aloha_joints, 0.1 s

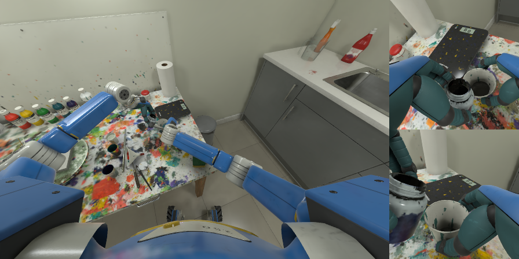R joints 39 -1 -53 71 -12 -60 114, 613 178 55, 30 57 -76, 88 -47 0, 54, tips 15 12 125, 21 82 126, 4 80 126. L joints 39 52 -34 89 65 -73 33, 605 237 126, -31 -24 -92, -95 7 30, 46, tips 15 -14 125, 21 -75 125, 4 -76 126. Torso joints 627. Base. Head 0 52. Camera 129 2 651, 61 0 -79, 0 -100 0
[0.677, 0.903, -0.592, 1.550, 1.135, -1.273, 0.577, 0.48, 0.015, -0.014, 0.125, 0.021, -0.075, 0.125, 0.004, -0.076, 0.126, 0.689, -0.022, -0.931, 1.234, -0.216, -1.048, 1.991, 0.56, 0.015, 0.012, 0.125, 0.021, 0.082, 0.126, 0.004, 0.080, 0.126, 0.627, 0.000, 0.000, 0.000, -0.002, 0.906]

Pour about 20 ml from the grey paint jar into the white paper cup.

[0.615, 0.889, -0.510, 1.504, 1.229, -1.145, 0.474, 0.33, 0.016, -0.025, 0.123, 0.020, -0.069, 0.125, 0.004, -0.072, 0.125, 0.686, -0.018, -0.930, 1.240, -0.215, -1.049, 1.989, 0.59, 0.015, 0.011, 0.125, 0.021, 0.083, 0.126, 0.004, 0.082, 0.126, 0.627, 0.000, 0.000, 0.000, -0.003, 0.907]
